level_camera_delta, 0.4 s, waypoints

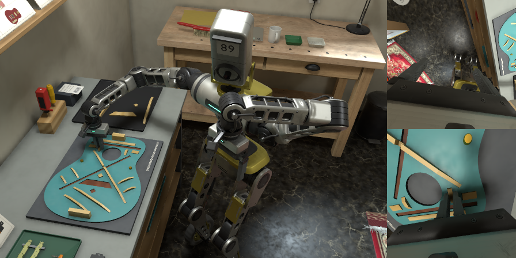R -401 1145 1250, 7 100 -3, -98 7 17, 9. L 112 756 757, 0 100 0, -67 0 74, 110. Base. Camera 1181, 2 64 77, 100 -3 0

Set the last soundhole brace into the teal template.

R502503499503500507491 L500500500 B500500500
